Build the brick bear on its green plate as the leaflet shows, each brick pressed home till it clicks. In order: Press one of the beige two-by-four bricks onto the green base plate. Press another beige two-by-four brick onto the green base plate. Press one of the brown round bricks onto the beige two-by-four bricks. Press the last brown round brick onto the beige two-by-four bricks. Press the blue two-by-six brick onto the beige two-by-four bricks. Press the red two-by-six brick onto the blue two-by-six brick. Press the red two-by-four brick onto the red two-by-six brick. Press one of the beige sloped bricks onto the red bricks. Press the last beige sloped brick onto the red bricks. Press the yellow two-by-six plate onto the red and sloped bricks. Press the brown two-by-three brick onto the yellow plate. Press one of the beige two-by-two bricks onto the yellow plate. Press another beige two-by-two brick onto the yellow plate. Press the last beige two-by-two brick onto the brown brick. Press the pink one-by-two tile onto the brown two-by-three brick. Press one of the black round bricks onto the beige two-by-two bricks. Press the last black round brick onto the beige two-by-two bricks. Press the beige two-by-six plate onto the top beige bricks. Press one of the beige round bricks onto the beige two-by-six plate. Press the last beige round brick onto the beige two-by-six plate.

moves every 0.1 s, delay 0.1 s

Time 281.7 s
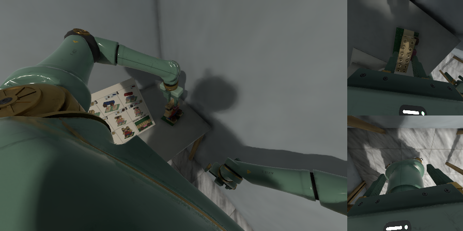C554 R557672274500600500577500436110e600565247 L500624363503600505581501441038e432542347 E540554

L500497499497500502500
hold
hold
L500500500500500500474
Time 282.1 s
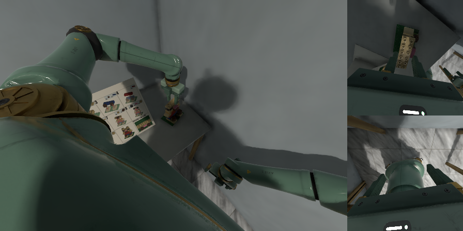C554 R557672274500600500577500436110e600565247 L500621363499600499581500441038e434541348 E540554

hold
hold
hold
hold
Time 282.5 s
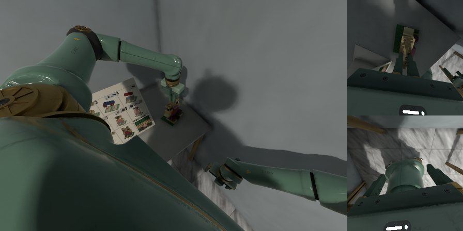C554 R557672274500600500577500436110e600565247 L500622363499600499580500441012e434541348 E540554

L500503500
L499508500
L499512499
L499516499
L499518500
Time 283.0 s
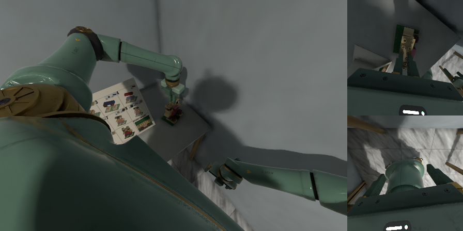C554 R558672274500600500577500436110e600565248 L500622363500600500580500441012e435541349 E540554

L498519500
L498515500
L498508500
L498505500
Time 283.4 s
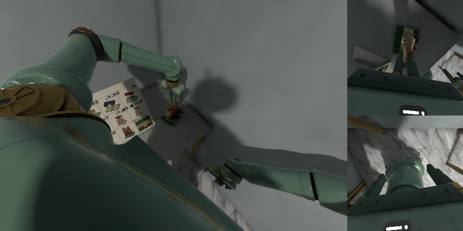C554 R558673274500600500577500436110e600565248 L500623364500600500580500441012e435542349 E540554

L499504500
hold
L499504500
hold
L499499500
L499492500500500500540
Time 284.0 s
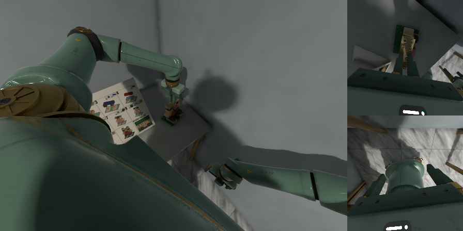C554 R557672274500600500577500436110e600565247 L500622363500600499580500441012e434541348 E540554

R500500500 L492483500500496500500
L480477499500490500500
L470473499500485500500
L465471500500482500500
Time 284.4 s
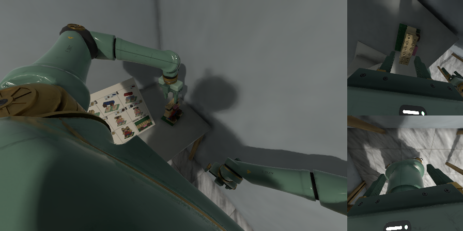C554 R557672274500600500577500436110e600565247 L496617363500600500584500446052e429539346 E540554

L463469500500481501500
L463469500500480501500
L463469500499480501500
L462469500499480500500
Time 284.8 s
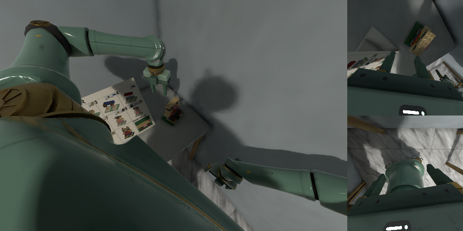C554 R558672274500600500577500436110e600565247 L481604363500600500595500470052e414535339 E540554

L462469500500480500500
L462470500500481501500
L461470500499480501500
L460473500499480501500
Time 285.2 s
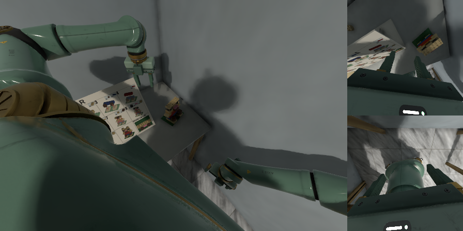C554 R558672274500600500577500436110e600565247 L466591363500600500600500498052e401536329 E540554

L458476500500480501500
L456479500500480501500
L454483500499481501500e484509476
L453488500499481501500e484510476
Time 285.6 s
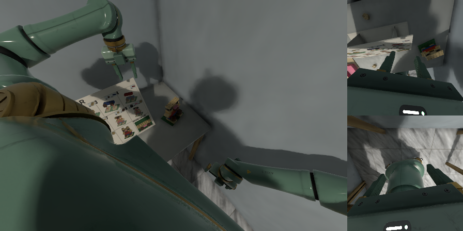C554 R558672274500600500577500436110e600565247 L448581363500600500596500527052e392539319 E540554

L452492500500480501500e485509475
L451496500500480501500e485507473
L451499500500480501500e488505476
L450500500500480501500e490504478
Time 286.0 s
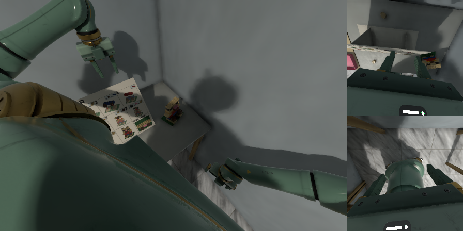C554 R558672274500600500577500436110e600565247 L431577363500600499587500549052e386542308 E540554

L451502500500480501500e490500479
L451503500500480501500e493497479
L452503499500481501500e493500481
L452503499500481500500e495502485
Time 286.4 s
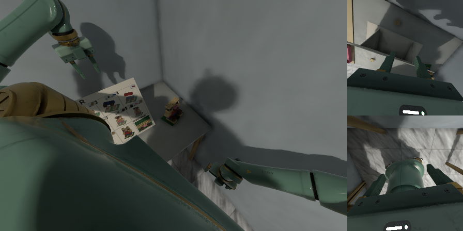C554 R558673274500600500577500436110e600565247 L408578363500600499567501575052e382543299 E540554

L456504500500482500500e497503489
L463504500500485501500e498503493
L475503500500490501500
L486501500501494501500
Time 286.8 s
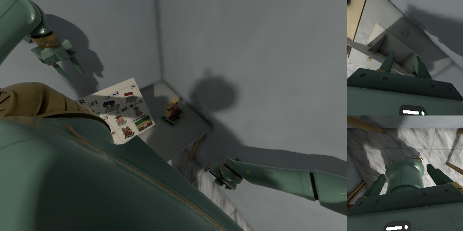C554 R558672274500600500577500436110e600565247 L390580362500600499546501589052e381544294 E540554

L493507500
L498518500
L500530500500500500500e502518497
L500539500e503523497
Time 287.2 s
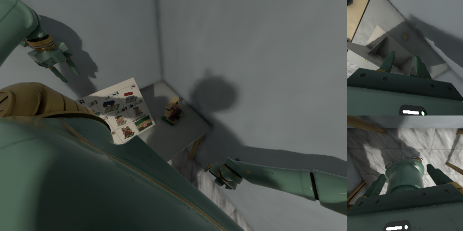C554 R558672274500600500577500436110e600565247 L386584363500600499541501591052e380546293 E540554

L500544499e503523494
L500545499e504523495
L501544499e505523496
L500544499e506523497
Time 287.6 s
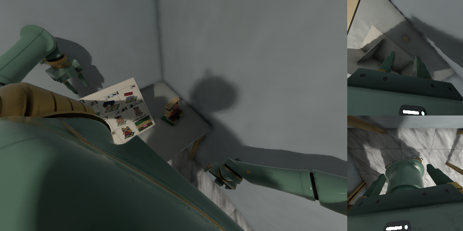C554 R558673274500600500577500436110e600565247 L386599362500600499541501591052e382555291 E540554

L500540499e506520497
L500533499e505516498
L500523500e504511499
L500513500e503508500
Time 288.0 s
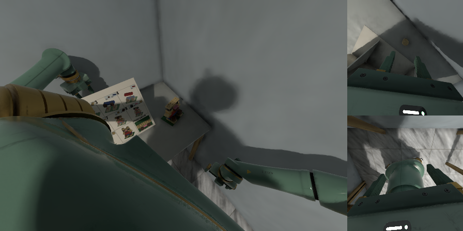C554 R558673274500600500577500436110e600565247 L386618362500600499541501591052e384563291 E540554

L500506500
hold
hold
hold
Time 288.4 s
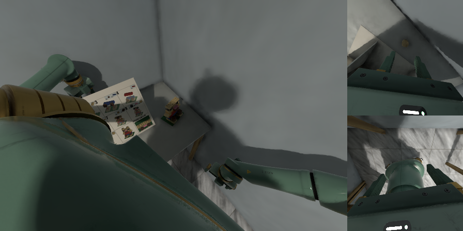C554 R558673274500600500577500436110e600565247 L386622362500600499541501591052e385566290 E540554

L500499499
hold
Le495487500
Le491473503
Le490466504
Le493470506
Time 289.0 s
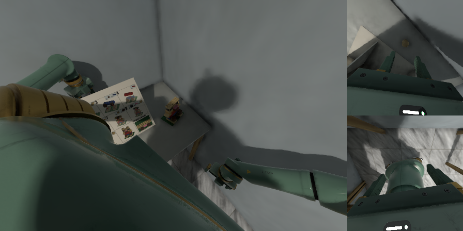C554 R558673274500600500577500436110e600565247 L386622362500600499541501591052e383560291 E540554

Le495471507
Le496470507
Le497473508
Re500499499 Le500474509
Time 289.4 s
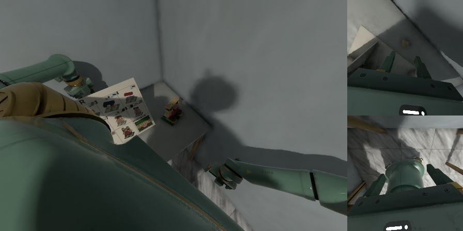C554 R558673274500600500577500436110e600565247 L386622362500600499541501591052e381547293 E540554

Le501474509
Le503475512
Le504476512
Le504480510
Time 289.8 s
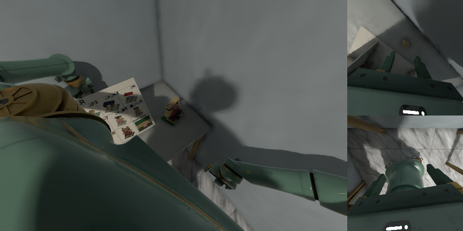C554 R558672274500600500577500436110e600565247 L386622362500600499541501591052e381536297 E540554

L500500499e505480511
Le506481512
hold
Le503493505
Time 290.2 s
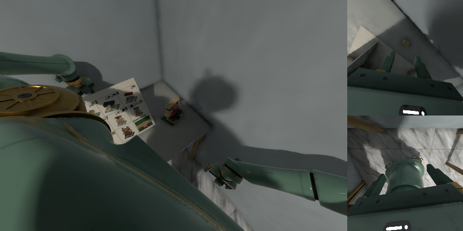C554 R558673274500600500577500436110e600565247 L386622362500600499541501591052e383528302 E540554

hold
hold
hold
L500510501
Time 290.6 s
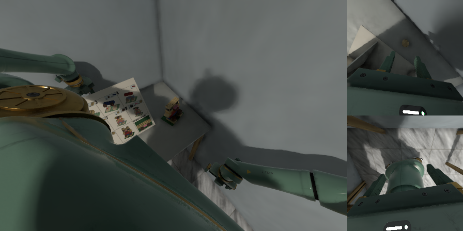C554 R558673274500600500577500436110e600565247 L386622362500600499541501591052e384526303 E540554

L500522501
L500536501
L500543500
L500540500
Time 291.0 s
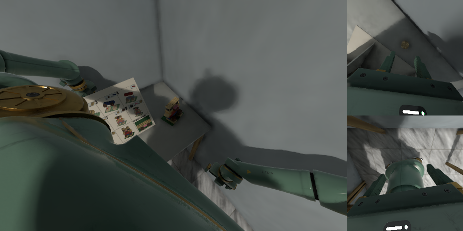C554 R558673274500600500577500436110e600565247 L386631362500600499541501591052e386529307 E540554

L500531499
L499521499
L499513499
L499507500
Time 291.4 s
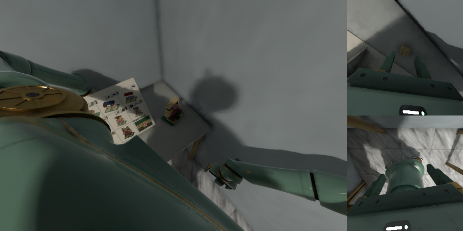C554 R558672274500600500577500436110e600565247 L386645362500600499541501591052e390535315 E540554

hold
L500500499
hold
L500500500
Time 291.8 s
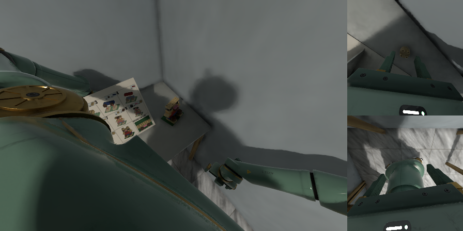C554 R558673274500600500577500436110e600565247 L386647362500600499541501591052e390536316 E540554

hold
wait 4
L500499499
hold
hold
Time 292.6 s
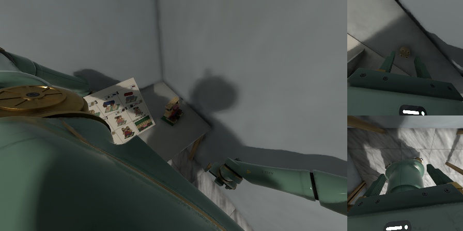C554 R558673274500600500577500436110e600565247 L386647362500600499541501591052e391536316 E540554

hold
L500502499501495502500
L500504499502491505500
L500505499502489506500
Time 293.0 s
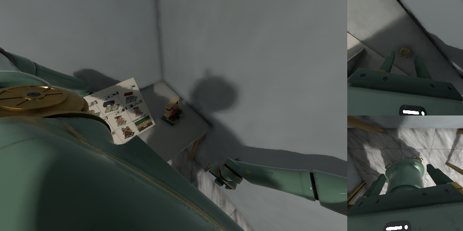C554 R558673274500600500577500436110e600565247 L386647362498600500537501593052e391536316 E540554

L500506500502489505500
L500509499501493503500
L500511500501497502500
L499511499
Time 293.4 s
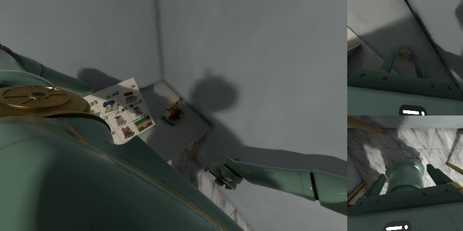C554 R558673274500600500577500436110e600565247 L386650362491600502525501597052e392537318 E540554

L500510500
L499507500
L500505499
L500503499
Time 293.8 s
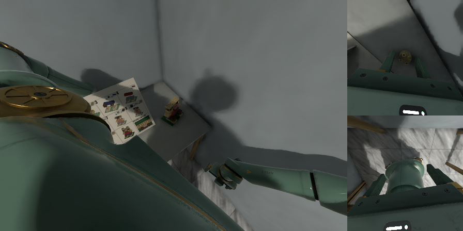C554 R558673274500600500577500436110e600565247 L386654362491600502525500597052e394539321 E540554

hold
hold
L500499500500500500460
L500499500500500500460
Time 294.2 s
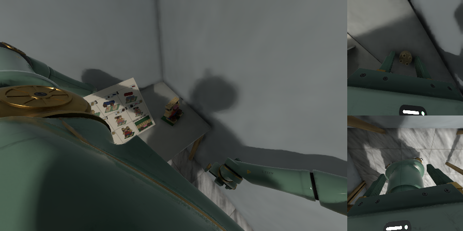C554 R558673274500600500577500436110e600565247 L386655362491600502525500597047e394540321 E540554

L500499500500500500469
hold
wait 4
L500486499
L500471499e485485481
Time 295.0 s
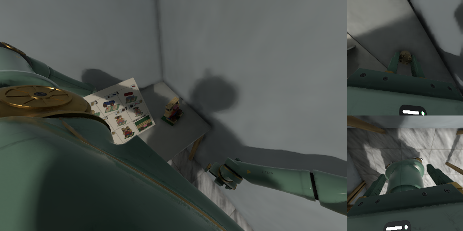C554 R558673274500600500577500436110e600565247 L386655362491600502525500597030e394540321 E540554

L500456499e480479470
L500448499
L500444500
L500443500
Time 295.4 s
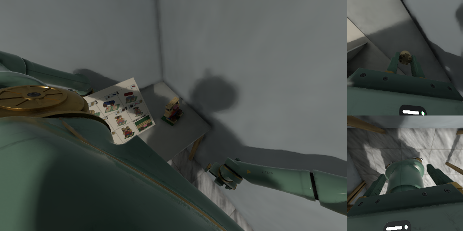C554 R558673274500600500577500436110e600565247 L386642362491600502525500597030e387532311 E540554

L501443500
L501443499e493482476
L501443499e495484479
L500443500e497483481
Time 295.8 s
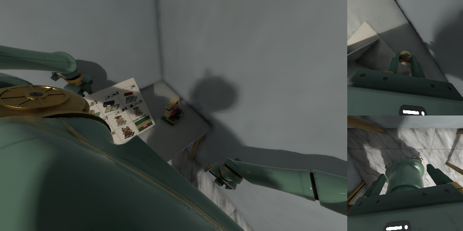C554 R558673274500600500577500436110e600565247 L386615362490600502525500597030e383522300 E540554

L500443500e499483484
L500444500
L500452500
L501462500
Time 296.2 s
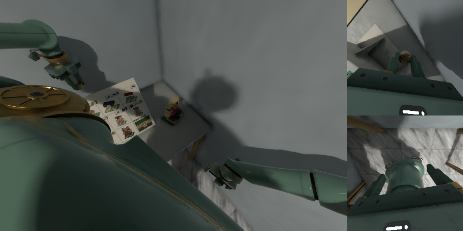C554 R558673274500600500577500436110e600565247 L386591362490600503525500597030e383515292 E540554

L501476500
L500487500
L500494500
hold
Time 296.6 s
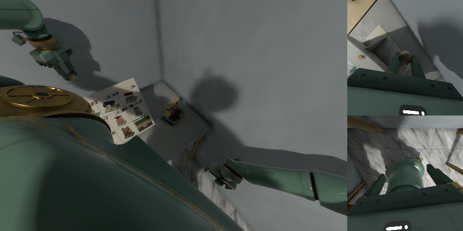C554 R558673274500600500577500436110e600565247 L386580362491600502525500597030e384511291 E540554

hold
hold
Le497508499
Le493520498
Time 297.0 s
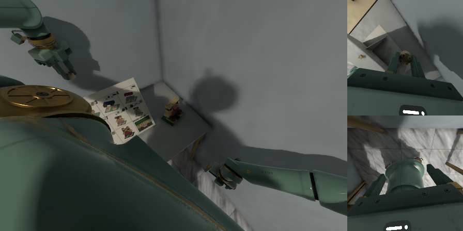C554 R558673274500600500577500436110e600565247 L386580362491600502525500597030e384510291 E540554

Le491529497
Le492531499
Le494530501
Le495531500
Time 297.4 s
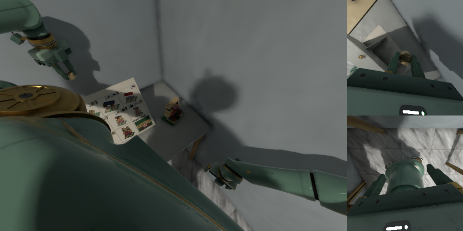C554 R558672274500600500577500436110e600565247 L386580362491600502525500597030e381521290 E540554

Le497530502
Le499528504
Le500527504
Le501526505
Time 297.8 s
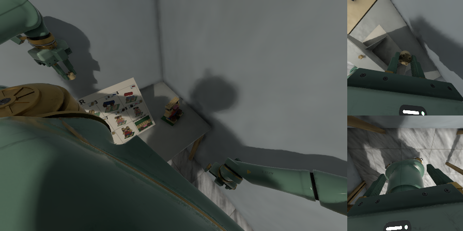C554 R558672274500600500577500436110e600565247 L386580362491600502525500597030e379533290 E540554

Le502526505
Le503524506
Le505524506
hold
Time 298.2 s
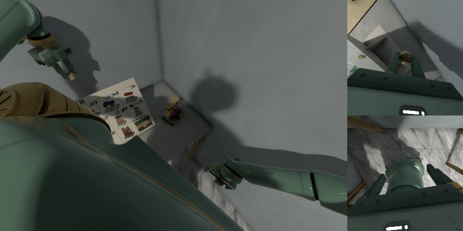C554 R558672274500600500577500436110e600565247 L386580362491600502525500597030e380544292 E540554

Le502507503
L500499499
hold
hold
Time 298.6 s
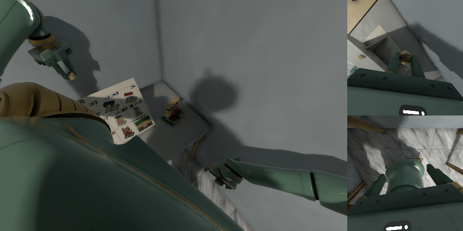C554 R558673274500600500577500436110e600565247 L386580362491600502525501597030e381548294 E540554

L507498501500505500500
L513498501500510500500e499494500
L520497501500514500500e499490502
L524497501500517500500e499490502
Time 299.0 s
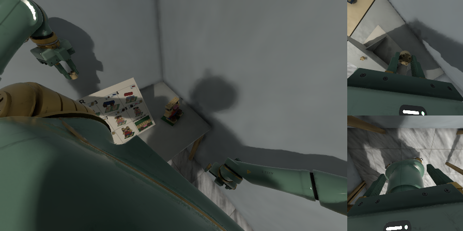C554 R558672274500600500577500436110e600565247 L390579363491600503534501594030e381547294 E540554

L526497501500519499500e501495505
L526497501500519499500e502498507
L526497502500519499500e503500509
L527497502500519500500e503500509
